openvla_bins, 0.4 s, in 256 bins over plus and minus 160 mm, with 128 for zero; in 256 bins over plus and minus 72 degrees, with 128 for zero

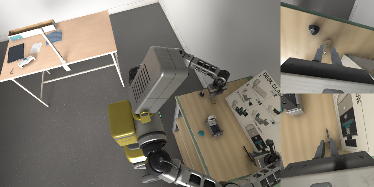R 615 329 926, -1 11 99, 96 -28 4, 17. L 494 8 1149, 11 50 86, 97 -25 2, 26. Base. Camera 1106, -11 -50 -86

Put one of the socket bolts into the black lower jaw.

130 132 137 128 129 129 39 128 127 128 128 128 128 60 128 128 128
